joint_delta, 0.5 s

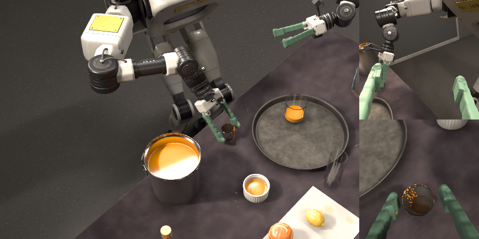R joints 134 34 -97 121 -65 -32 -31, 646 -124 38, 60 25 -76, 38 -93 0, 72. L joints 84 67 -34 118 -48 54 -142, 455 200 204, -20 -96 -19, -86 26 -43, 124. Torso joints 308. Camera 1684 -681 1585, -59 21 -78, 42 91 -7

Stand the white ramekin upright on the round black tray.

R553476535425443601510541 L501499499499499500499500
